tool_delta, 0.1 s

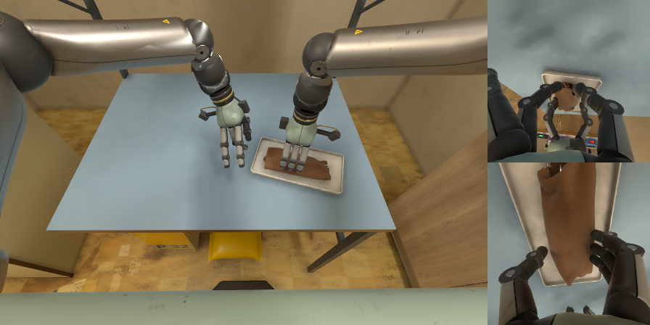R 150 533 396, -1 100 -6, -29 -6 -96, 68, tips 0 -44 145, 23 42 147, 0 42 147, -23 42 147. L 7 506 430, 38 91 -17, 28 6 96, 19, tips 0 19 145, 23 -103 129, 0 -17 147, -23 -102 129. Base. Camera 575, 0 82 57, 100 0 0

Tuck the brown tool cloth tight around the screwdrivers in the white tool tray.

R500500505500500500501t500499500i500500500m500500500r500500500 L500500500t500500500i500500501m500500500r500500500 B500500500
